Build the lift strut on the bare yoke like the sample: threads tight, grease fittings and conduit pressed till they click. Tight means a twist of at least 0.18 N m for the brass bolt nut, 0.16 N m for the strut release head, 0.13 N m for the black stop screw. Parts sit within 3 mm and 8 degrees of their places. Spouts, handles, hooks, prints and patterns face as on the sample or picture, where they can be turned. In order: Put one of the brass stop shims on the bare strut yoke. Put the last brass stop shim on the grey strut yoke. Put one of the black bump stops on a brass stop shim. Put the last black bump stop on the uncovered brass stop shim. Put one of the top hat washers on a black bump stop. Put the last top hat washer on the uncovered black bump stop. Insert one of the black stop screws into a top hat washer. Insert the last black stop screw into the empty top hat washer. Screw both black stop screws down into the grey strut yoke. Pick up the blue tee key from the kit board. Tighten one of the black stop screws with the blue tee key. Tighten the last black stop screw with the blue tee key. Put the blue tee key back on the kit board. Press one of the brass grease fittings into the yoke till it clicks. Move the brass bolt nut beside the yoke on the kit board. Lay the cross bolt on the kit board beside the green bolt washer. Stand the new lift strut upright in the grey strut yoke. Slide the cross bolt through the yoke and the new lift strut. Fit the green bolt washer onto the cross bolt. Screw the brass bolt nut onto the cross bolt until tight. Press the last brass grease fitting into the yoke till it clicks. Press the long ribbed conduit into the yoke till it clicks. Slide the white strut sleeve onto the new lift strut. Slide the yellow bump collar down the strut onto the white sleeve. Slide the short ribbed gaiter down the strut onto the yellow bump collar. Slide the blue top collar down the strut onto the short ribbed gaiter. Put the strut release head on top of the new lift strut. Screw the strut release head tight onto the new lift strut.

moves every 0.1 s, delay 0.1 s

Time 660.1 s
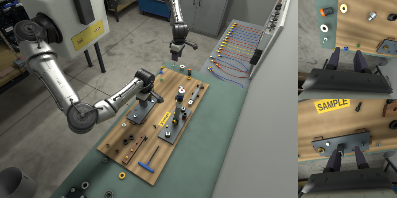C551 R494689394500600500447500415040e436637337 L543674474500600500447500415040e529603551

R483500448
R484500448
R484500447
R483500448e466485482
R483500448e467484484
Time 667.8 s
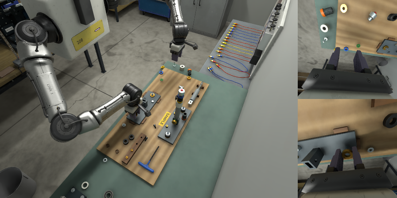C551 R480704388500600500447500415028e421645333 L543674474500600500447500415040e529603551

R500506500
R500506500
R500505500
R500505500
R500506500
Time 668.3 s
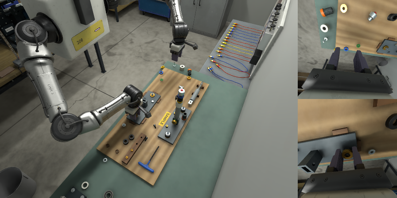C551 R480707388500600500447500415028e421646334 L543674474500600500447500415040e529603551

R499506500
R499506500
R499506500 L500500500
R499504500
hold
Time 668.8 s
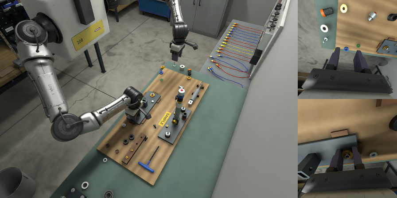C551 R480710388500600500447500415028e421647335 L543674474500600500447500415040e529603551

hold
R499501500500500500510
R499501500500500500508
hold
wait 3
R501498500500500500505
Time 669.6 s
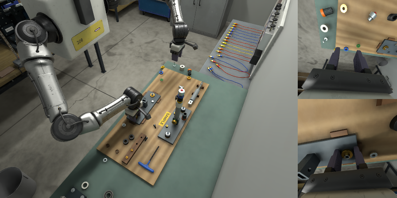C551 R480710388500600500447500415036e421647335 L543674474500600500447500415040e529603551

R501494500500498500500
R500488498500495500500
R497479489500489500500
R493474478500483500500e491475480
R487480463500478500500e481471475
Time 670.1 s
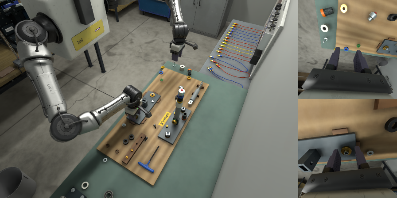C551 R480705387500600500454500411041e420644332 L543674474500600500447500415040e529603551

R483489451500474500500
R481498446500472500500
R482504447500472500500
R484510453500475500500
R487513464500479500500
